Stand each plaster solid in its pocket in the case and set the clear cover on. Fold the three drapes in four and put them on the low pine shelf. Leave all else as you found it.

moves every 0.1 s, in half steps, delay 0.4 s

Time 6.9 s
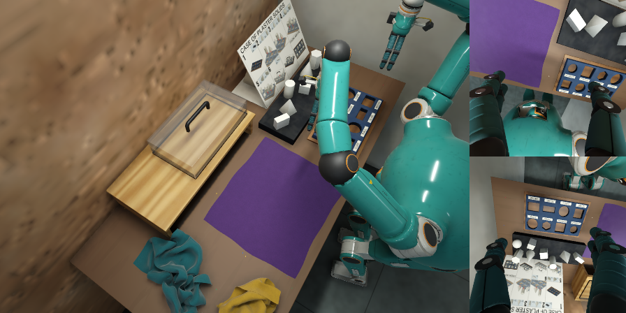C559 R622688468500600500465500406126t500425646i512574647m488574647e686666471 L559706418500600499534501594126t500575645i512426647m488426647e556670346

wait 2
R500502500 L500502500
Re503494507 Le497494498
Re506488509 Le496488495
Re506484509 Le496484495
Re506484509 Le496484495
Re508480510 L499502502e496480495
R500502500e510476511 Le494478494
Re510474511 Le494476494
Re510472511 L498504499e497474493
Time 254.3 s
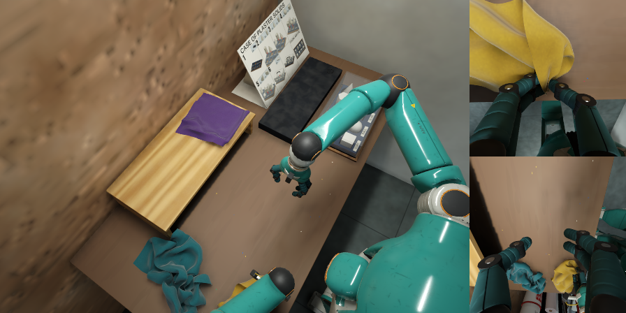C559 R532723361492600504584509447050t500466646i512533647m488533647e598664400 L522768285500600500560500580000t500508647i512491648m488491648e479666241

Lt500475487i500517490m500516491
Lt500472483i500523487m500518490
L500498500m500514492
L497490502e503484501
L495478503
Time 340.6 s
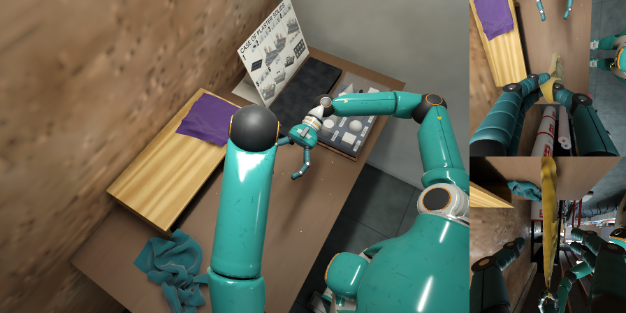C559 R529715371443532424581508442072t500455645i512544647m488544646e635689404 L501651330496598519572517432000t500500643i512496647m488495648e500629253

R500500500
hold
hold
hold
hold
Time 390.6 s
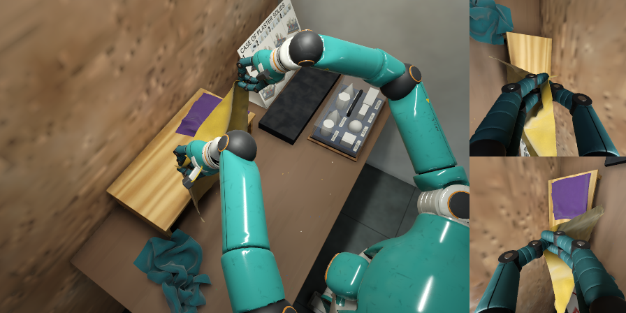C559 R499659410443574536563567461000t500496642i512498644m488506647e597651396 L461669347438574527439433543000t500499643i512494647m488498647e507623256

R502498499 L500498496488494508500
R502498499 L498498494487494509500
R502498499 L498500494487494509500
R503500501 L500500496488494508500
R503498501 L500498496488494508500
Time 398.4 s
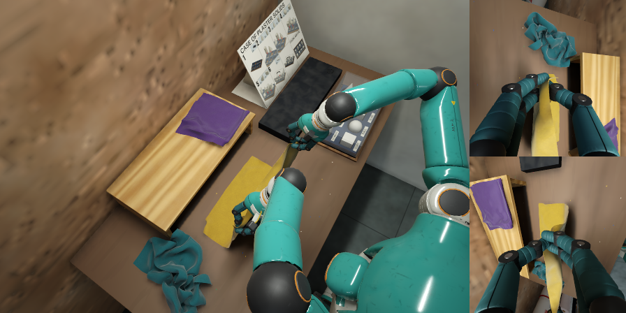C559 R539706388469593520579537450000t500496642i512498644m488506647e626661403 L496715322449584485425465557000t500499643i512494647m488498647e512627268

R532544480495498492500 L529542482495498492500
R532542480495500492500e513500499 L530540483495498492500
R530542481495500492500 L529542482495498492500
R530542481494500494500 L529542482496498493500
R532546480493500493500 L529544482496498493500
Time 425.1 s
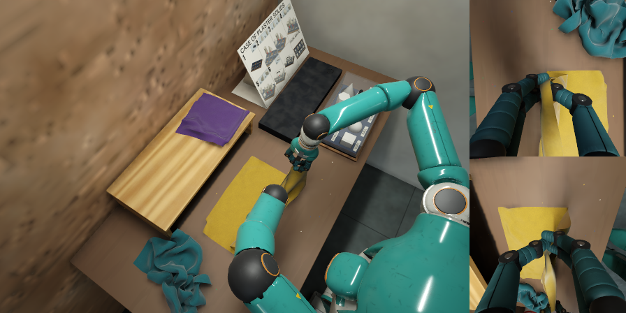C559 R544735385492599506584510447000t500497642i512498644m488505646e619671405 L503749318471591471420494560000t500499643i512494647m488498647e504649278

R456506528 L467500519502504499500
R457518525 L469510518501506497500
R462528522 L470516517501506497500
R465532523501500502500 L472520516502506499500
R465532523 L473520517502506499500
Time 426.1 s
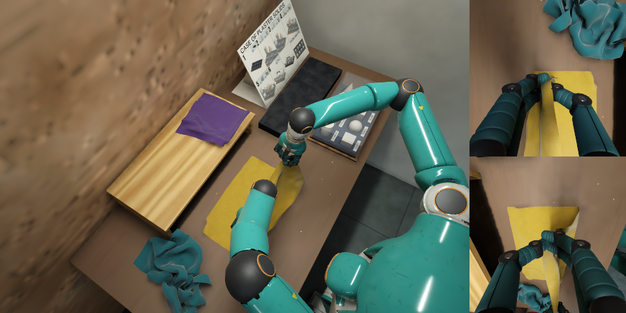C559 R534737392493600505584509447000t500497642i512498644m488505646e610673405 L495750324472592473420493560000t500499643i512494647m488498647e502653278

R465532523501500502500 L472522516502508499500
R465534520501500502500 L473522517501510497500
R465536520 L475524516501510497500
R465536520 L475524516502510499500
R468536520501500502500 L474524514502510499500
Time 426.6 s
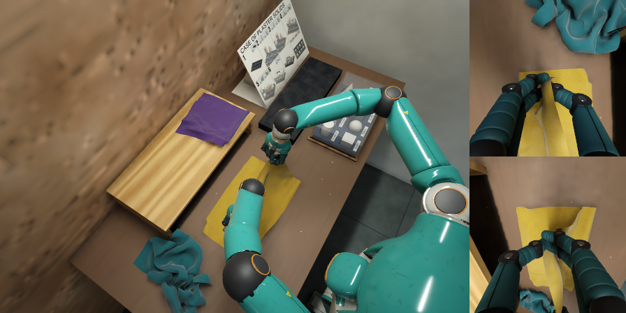C559 R524746398492600505584510447000t500497642i512498644m488505646e602679403 L487756328472593475424495565000t500499643i512494647m488498647e500660279

R468536520502500503500 L474524514501512497500
R466536522 L475524516501512497500
R465536520 L475524516499510498500
R467536519 L475522516500510500500
R475528516 L480518513502508499500
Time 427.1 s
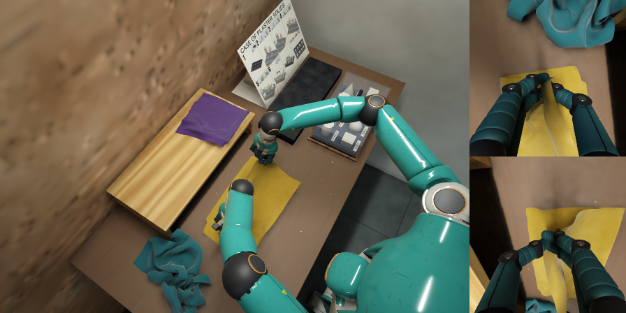C559 R514755404491599506584510447000t500497642i512498644m488505646e593686401 L480762332472593478431496572000t500499643i512494647m488497647e500668281

R481518512 L485514507502506499500
R490510506 L493506504
R498504501501500502500 L498502501500502500500
hold
L500500500
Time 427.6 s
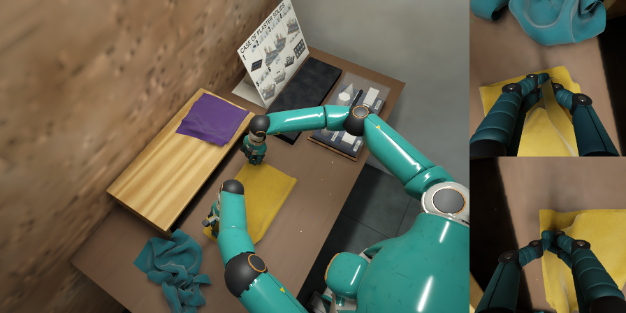C559 R506765409491599506584511447000t500497642i512498644m488505646e584692396 L473768337472594481438498578000t500499643i512494647m488497647e500677283

hold
hold
R497500499
hold
hold
hold
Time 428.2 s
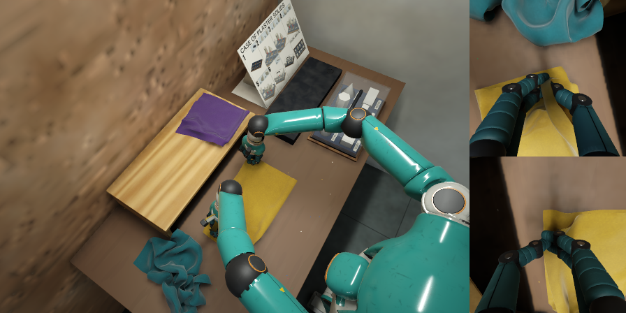C559 R505766410490599507584512447000t500497642i512498644m488505646e583693395 L472769337472594481439498579000t500499643i512494647m488497647e500678283

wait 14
R498502501501500502500 L498502501
R495506503502500503500 L497504502
R493512504503500505500 L495508503501500502500
R492514505503500505500 L493508504
R493514507503500505500 L493508504502500503500
R493514507504500507500 L493508504
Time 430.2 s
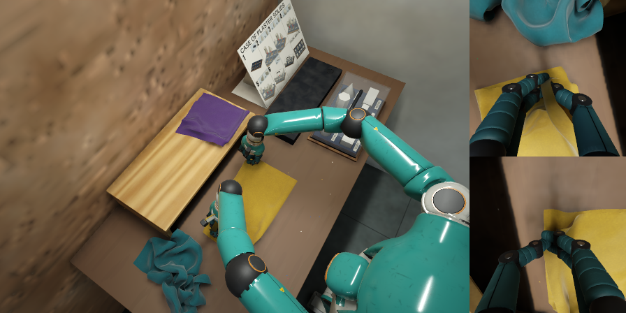C559 R504766410489599507584513447000t500497642i512498644m488505646e582693395 L472769337472594481439497579000t500499643i512494647m488497647e501679283

R494512506504500507500 L493506504501502502500
R496508505 L495504503
R498504504
R498502501 L500502500
hold
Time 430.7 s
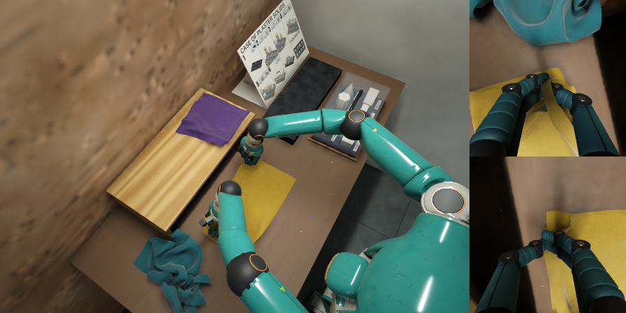C559 R502770412485598510583519448000t500497642i512498644m488505646e583695395 L471771338470594482439495579000t500499643i512494647m488497647e501681284

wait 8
R498498501501500502500t500514492i500489494m500484491 L498502501501500502500t500483489i500519489m500518489
R497498502502500503500t500502498i500502499m500496496 L494502502t500498497i500506495m500504496
R497498502500500504500t500486502i500518502m500512499 L489502502501500502500t500516501i500490498m500488499
R497500502500500504500t500480503i500523502m500518500 L488504503502500503500t500519502i500483499m500481500
R497498502503500505500t500478504m500520502 L488504503502500503500t500527504i500482500m500478500
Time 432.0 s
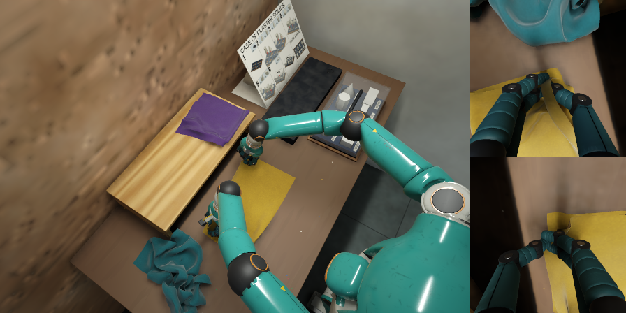C559 R501771412483598511583520448000t500497642i512498644m488505646e583696395 L470772339469594483440495580000t500499643i512494647m488497647e502682284

R497496502503500505500t500488502m500511501 L487504501502500503500t500517502i500488501m500486500
R497496502502500503500t500496501 L485502502504500502500t500507501i500496501m500495500
R497496502502500503500 L485500502504500502500
R498496501t500501500 L486500500504500502500
R500494500501500502500m500499500 L486500500t500495499i500504499m500503500
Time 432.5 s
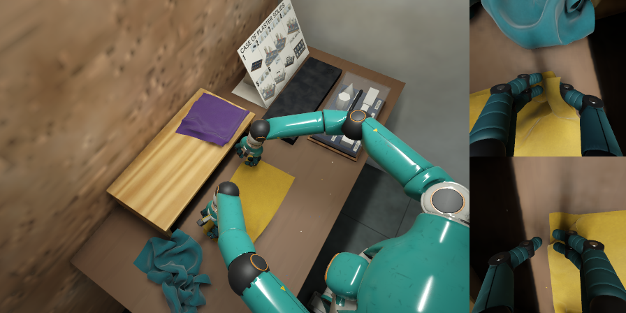C559 R500770413479597513582525448022t500479645i512518646m488519646e584696396 L467773340467593484440492580019t500517645i512481646m488482646e502683284

R500494500502500503500 L487500501503500501500t500492498i500506498m500506499
R499494503 L487500501504502502500t500494498m500505499
R501494502501500502500 L486500500504502502500t500497500i500503500
R500494500502500503500 L487500501504500502500t500500501m500501500
R500496500 L488500500t500501501i500500501m500500501
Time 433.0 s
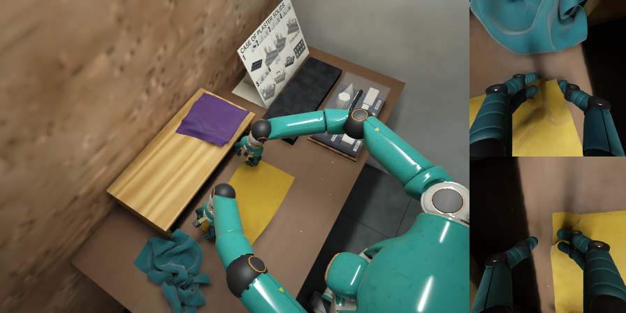C559 R500769413476596515581528449030t500475646i512523646m488523646e585695396 L463773340465593487440489579029t500524645i512477647m488477646e501684283

R499496503 L491500501
hold
hold
hold
hold
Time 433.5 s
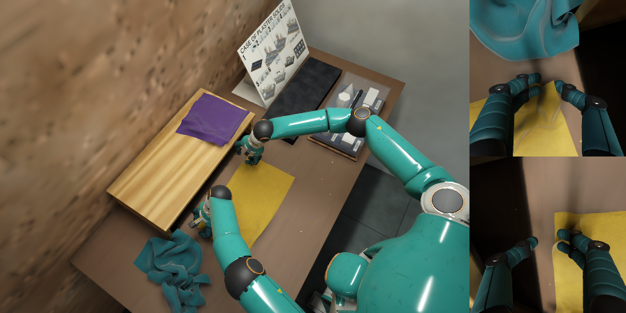C559 R500768414474595517580531449030t500476646i512523646m488523646e587694397 L460773340464593490441485579020t500519645i512482646m488481646e500684282

R504488500 L500490496504500500500
R510474501 L502476492506500498500
R517460504497500499500t500498500 L502460489507498496500
R519448504496500498500 L505452485508498495500t500505501i500496500m500496500
R525450505496500493500t500497500 L504450481512496492500i500495500e475438461
R530458507496500493500 L508454476511494488500
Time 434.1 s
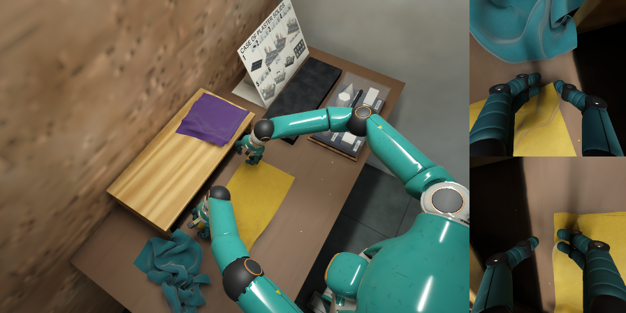C559 R501767414474595517581531449028t500477645i512523646m488523646e587694398 L459771340464593492441484579020t500519645i512482646m488481647e499683282

R534458509496500493500t500501500 L509452473512492485500
R536460512495500492500t500501500 L511454472514492484500
R535460511495500492500 L511454469514490484500
R534462512496500490500 L511458469514490484500
R528468511 L507464477510492486500
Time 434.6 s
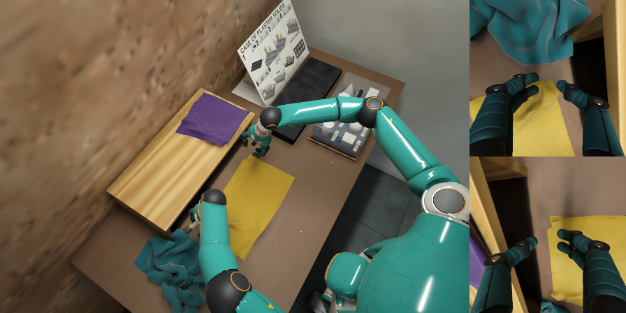C559 R507754415478596514582526448031t500475645i512523646m488523646e593687401 L461759335471596500436481575029t500523646i512477646m488478647e492668272

R520478506498500497500 L506476484505496490500
R509490504 L505488492504498495500
R502496503499500498500
hold
R500500500
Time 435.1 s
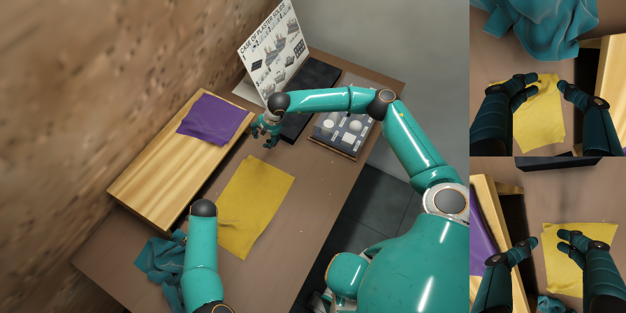C559 R516744418484598510583519448030t500476645i512523646m488523646e599681403 L464748328484598509428482567029t500524646i512477646m488477647e486658257

Rt500496500i500505500m500505500 Lt500504500i500496500m500496500
R497500495502494499500t500490500i500511500m500510500 L508500502499494498500t500511500i500490500m500490500
R494500490502488499500m500510500 L516500506501486497500m500490500
R489498483502482499500i500506500 L525500510503476498500
R486496478503478498500 L534500512502470496500
R484496475505476497500e482492495 L537500514502470496500
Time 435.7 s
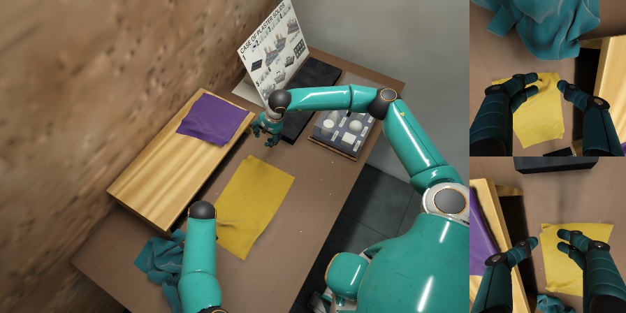C559 R517743418485598509583518448031t500475645i512523646m488523646e600680403 L464747327485598510427482566031t500524646i512476646m488477647e485657254

R484498475504476495500e482492495 L537500514502470496500
R485496476502476496500 L537498514504468495500
R485498476503476498500 L540500515504468495500
R485496476503476498500 L539498516502468496500
R485498476503474498500 L537500514502468496500
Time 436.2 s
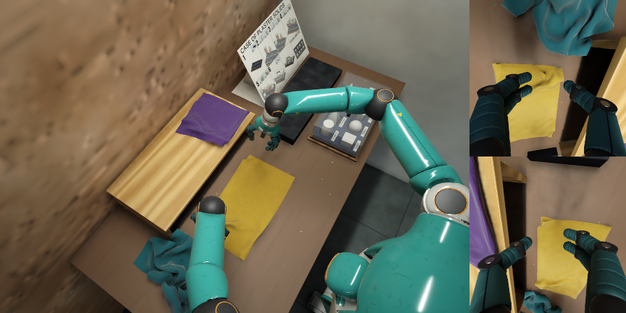C559 R514743413485598509591517463050t500466645i512533647m488533646e597680402 L472747330486599509414483548050t500534646i512467646m488467647e488655258

R485500476503474498500 L536502512504468495500e518488521
R485502476503476498500 L536502515504468495500
R485502476505476497500 L537504517504470495500
R484506475504474495500 L538508518501470494500
R480506472502472496500 L536506520501468494500
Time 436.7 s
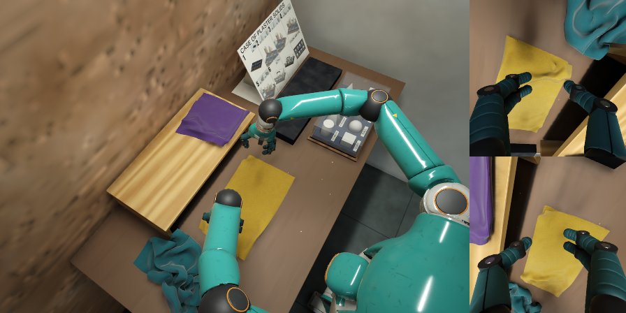C559 R510742407486599508598515487050t500466645i512533647m488533646e592679401 L482747334487599507403485519050t500534646i512467646m488467647e491652264

R479510471503470498500 L536508520502468496500
R480512468503468498500 L537510521502468496500
R480514468503468498500 L537512524502468496500
R478516469503470498500 L537514524502468496500
R478518469505468497500 L536514522502468496500
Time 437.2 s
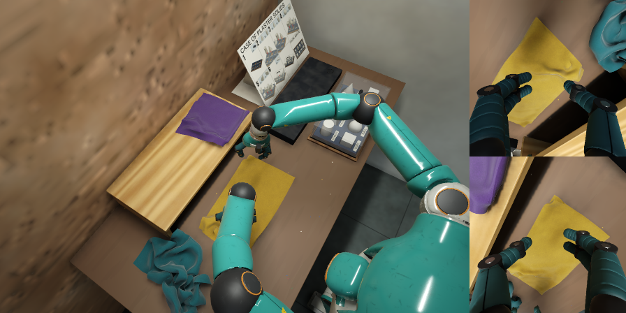C559 R505743400487599508599512512050t500466645i512533647m488533646e587680398 L492748338489599506401490488050t500534646i512467646m488467647e497650270

R478518469505468497500 L534514523502468496500
R479518471503470498500 L535514525502470496500
R481518470503468498500 L537514524502470496500
R481518470503468498500 L536514522502468496500
R480520472503468498500 L531516523502468496500
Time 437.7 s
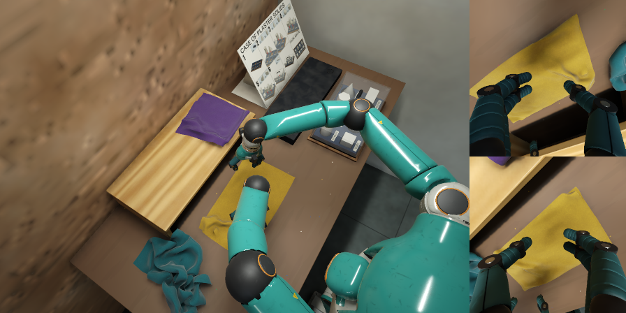C559 R499747391488599508591508542050t500466645i512533647m488533646e580682395 L502751345490599505409493458050t500534646i512467646m488467647e503652279

R481526474505468497500 L530522521502468496500
R481546474505470497500 L526540519502468496500
R481562474504472500500 L521556518503470498500
R485560481503476501500 L513554513502476499500
R491542489502482499500 L505540508502484499500
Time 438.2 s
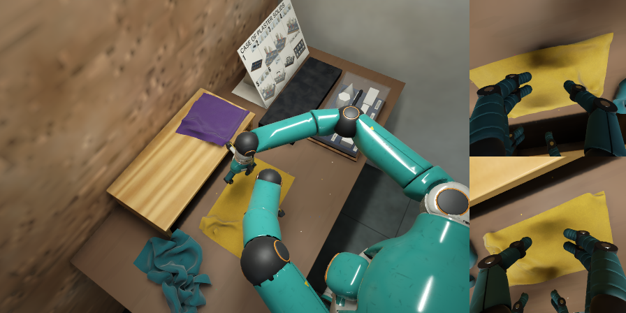C559 R494752384488599507576505565050t500466645i512533647m488533646e573685390 L511755350492600504424497435050t500534646i512467646m488467647e510655286

R497524495 L502522503502492499500
hold
R500500500501500502500
hold
R500500500
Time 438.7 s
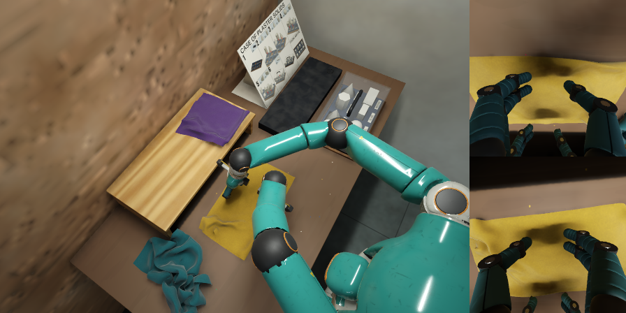C559 R489766378489599507555500583050t500466645i512533647m488533646e567692385 L517768355493600504445500417050t500534646i512467646m488467647e515664292

L500502500
R498504501 L500506500
R498512501499500498500 L502512499
R500520500 L503518501
R500524500497500499500 L503522501499500498500
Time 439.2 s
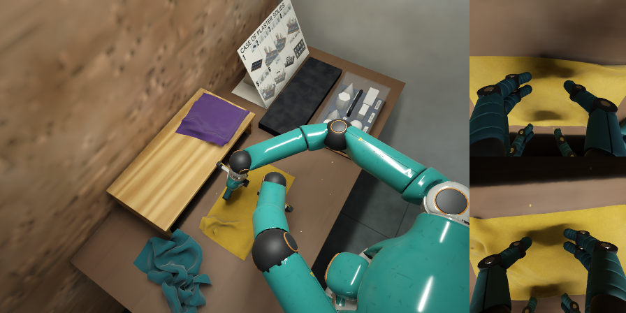C559 R489767377488599508554500584050t500466645i512533647m488533646e567693385 L517769355493600505446500416050t500534646i512467646m488467647e515665293

R499520503497500499500 L500518500
R498514501499500498500 L498512501
R497506499 L500508500498500501500
R500504500
hold
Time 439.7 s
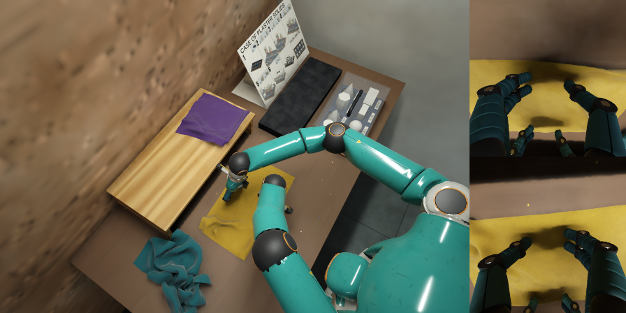C559 R489772378489599506554501584050t500466645i512533647m488533646e567695384 L518773355494600504445500416050t500534646i512467646m488467647e515668293

hold
hold
R500502500 L500502500
R500506500 L500506500
R498508501 L500508500
R498508501 L498506501
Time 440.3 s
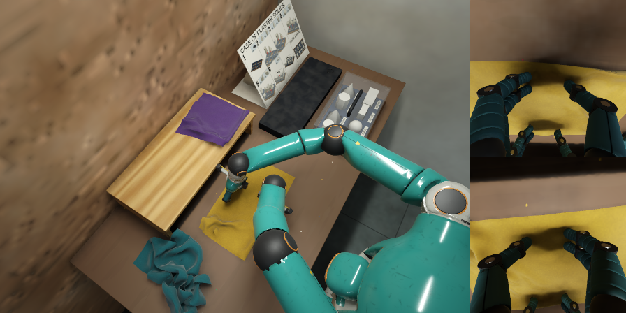C559 R489773378490599506554500584050t500466645i512533647m488533646e566696383 L517774355494600503445499416050t500534646i512467646m488467647e515670294

R500506500 L498506501
R500508500 L500508500
L500508500
R500508500 Li500499501
Rm500500501 L499508498
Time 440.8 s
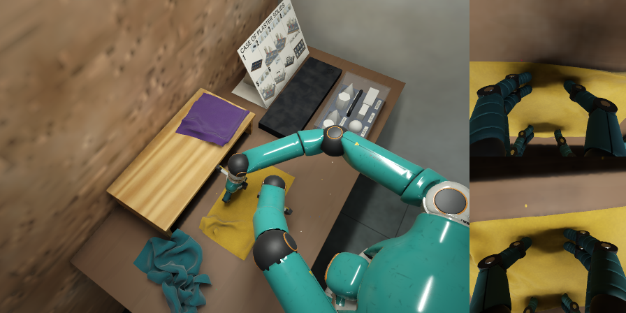C559 R488774378490599506554500584050t500466645i512533647m488533646e566697382 L517776355494600503446499416050t500534646i512467646m488467647e516671294

hold
Li500499502
Rm500500502 Lt500499500
Rt500504500i500496500m500497501 Lt500495500i500503502m500504500
Rt500505500i500495500m500496501 L499508498i500504501m500505500
Rt500505500i500495500m500495500 L499508498498500501500t500495500i500505501m500505500
Rt500505500i500495500 L498506497t500494500i500505500m500505500
R499506498t500505500i500495500 L498506497t500494500i500505500m500505500
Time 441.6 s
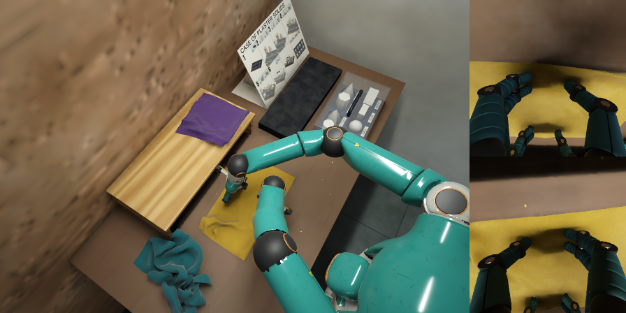C559 R488774378490599507554499584050t500466645i512533647m488533646e565697382 L517776356494600504446500416050t500534646i512468646m488467647e515672294

Rt500505500i500495500m500496501 Lt500494500i500505500m500505500
Rt500505500i500495500m500501501 Lt500494500m500505500
Rt500505500i500495500 Lt500494500i500504501m500505500
Rt500505500i500495500 Lt500494500i500504501m500505500
Rt500505500i500495500 L499508498t500494500i500504501m500505500
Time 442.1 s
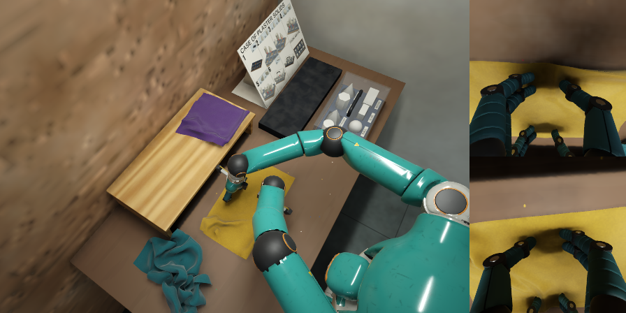C559 R489775378490599507554499584038t500473645i512526647m488531646e565697382 L518776356495600504446501416037t500527646i512471646m488474647e515671294

Rt500505500i500495500 Lt500494500i500505500m500505500
Rt500505500i500495500 L500508496t500494500i500505500m500505500
Rt500505500i500495500 Lt500494500i500505500m500505500
Rt500505500i500495500 Lt500494500i500505500m500505500
Rt500505500i500495500 Lt500494500m500505500
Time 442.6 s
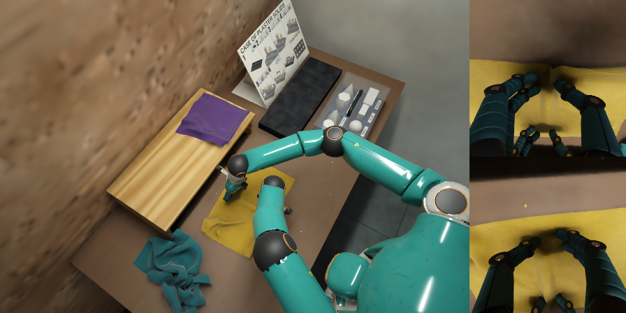C559 R488774378490599507554500584026t500481645i512518647m488531646e565697382 L517776356494600504446501416022t500518646i512476647m488481647e515671294

Rt500505500i500495500 Lt500494499i500505500m500506500
R500508500t500505500i500495500 Lt500493499m500506499
Rt500505500i500495500 Lt500494499i500504500m500506499
Rt500505500i500495500 Lt500494500i500504501m500506500
Rt500505500i500495500 Lt500500499
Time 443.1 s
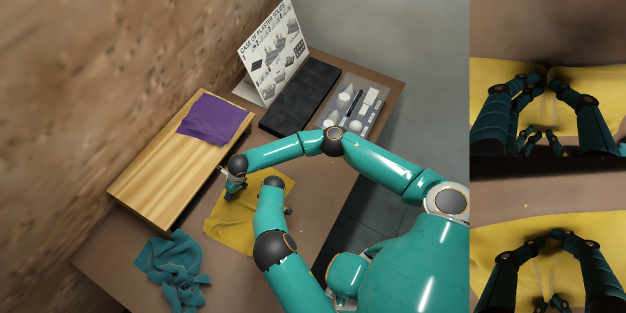C559 R488774378490599507554500584015t500489645i512511647m488531646e565697382 L517776355494600504446500416009t500510646i512481646m488488647e515671294

Rt500505500i500495500 Lt500500499i500505500m500507499
R500510500t500505498i500496498m500496500 Lt500496498i500501499m500504498
Rt500514492i500488494m500488498 Lt500487495i500507498m500509496
R499508498t500522486i500481490m500481496 Lt500478489i500514495m500515492
Rt500523485i500479489m500481496 Lt500473484i500519492m500521489
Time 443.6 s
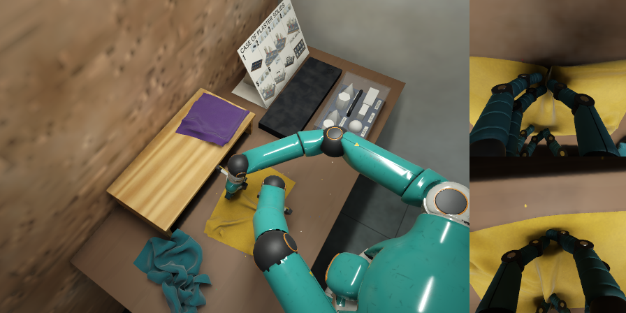C559 R488774378490599507554500584006t500495646i512505647m488531646e565697382 L517775356494600504446500416002t500507646i512484647m488493648e515671294

R500506500t500519488
Ri500480489m500490497
R500506500t500517489
R498508501
L502510499
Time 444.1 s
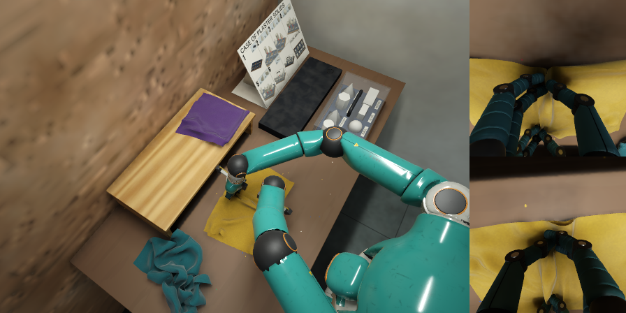C559 R488775378490599507554500584000t500504642i512502646m488518644e565698382 L517776356494600504446500416000t500505646i512487646m488494647e515671294

hold
hold
R500510500
L502508499
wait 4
R500502500 L502502499
R500494500 L502494499
R503482501m500490497 L503484498
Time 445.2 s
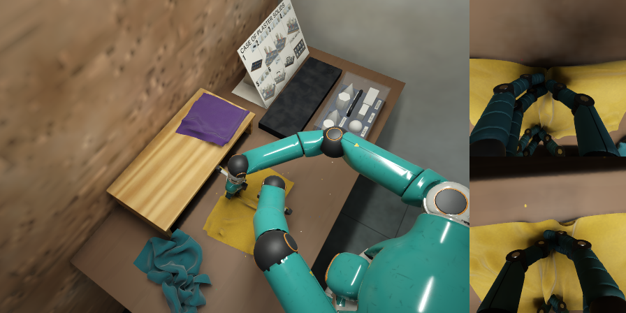C559 R488775378490599507554500584000t500505642i512502646m488518643e565698382 L517776356494600504446500416000t500505646i512487646m488494647e516671294

R504470500499500503500 L503474498
R503466498i500480490 L503468498
R503470498 L503470498499500498500
R503472498500500500500 L502472499
R503474498t500517489m500490497 L503474498
R502476499501500502500 L503478498
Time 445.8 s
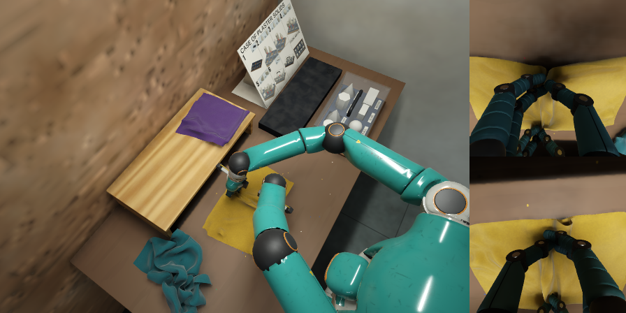C559 R489770378489599506554501584000t500505642i512501646m488518644e567696384 L518771355494600504446500416000t500503645i512489645m488494647e515668294

R502484499 L502484499
R502494499i500480489
hold
hold
L500500500
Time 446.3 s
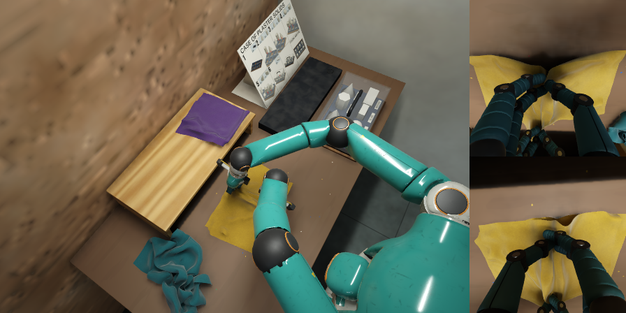C559 R489763377488599507554501584000t500505642i512501646m488518644e568691386 L518764355494600504446500416000t500503645i512489645m488494647e515662292

hold
hold
hold
R502504499
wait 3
R500508500499500498500 L502508499
R500516500498500497500 L502518499
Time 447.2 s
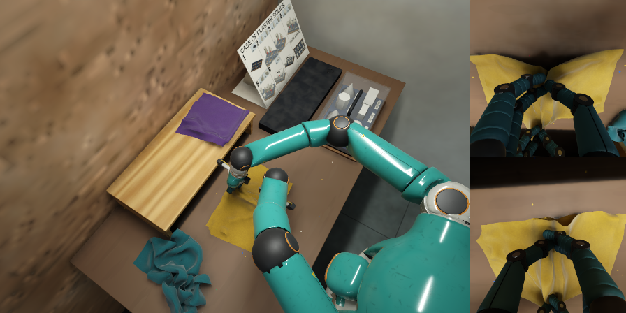C559 R490762377488599507554501584000t500505642i512500646m488518644e569690386 L518763355494600503446500416000t500503645i512489645m488494647e515661292

R502526499497500492500 L502526499499500498500
R502532499496500490500 L500532500
R500534500496500493500 L501534497
R500532500496500493500 L503532498
R503526501497500492500 L502528499
R502520499 L500520500499500498500
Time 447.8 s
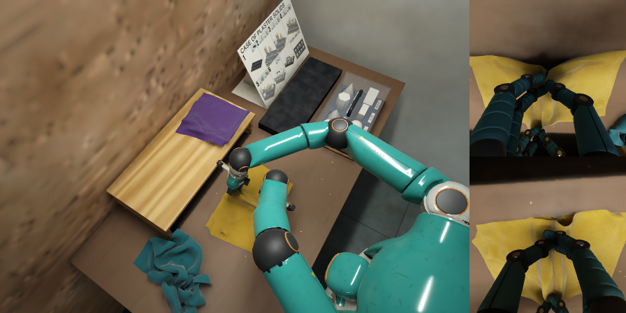C559 R490765377491599506554500584000t500505642i512500646m488518644e567692385 L519766355495600503446500416000t500503645i512489645m488494647e515664292

R500510500499500498500 L500510500
hold
hold
R500502500
hold
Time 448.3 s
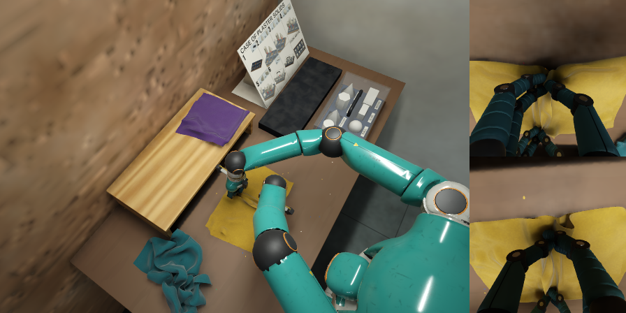C559 R491773377497600502554500584000t500505642i512500646m488518644e564697381 L519774354495600503446500416000t500503645i512489645m488494647e515670294

Ri500481490
Rt500503496i500494495m500497499
Rt500482502i500519501m500511502
Rt500463504i500534501m500520503
Rt500459504i500531501m500521502
Ri500523500m500515501
Rt500484499i500513499m500507500
